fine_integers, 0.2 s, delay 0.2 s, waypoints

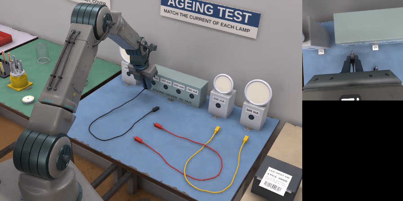R 637 345 59, 33 11 -94, 34 -94 1, 12. Base. Camera -138 -690 843, 51 66 -55, 80 -60 2
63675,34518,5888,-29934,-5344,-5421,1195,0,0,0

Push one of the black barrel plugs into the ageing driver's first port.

66075,35204,5817,-29939,-5332,-5401,0,-22,0,6
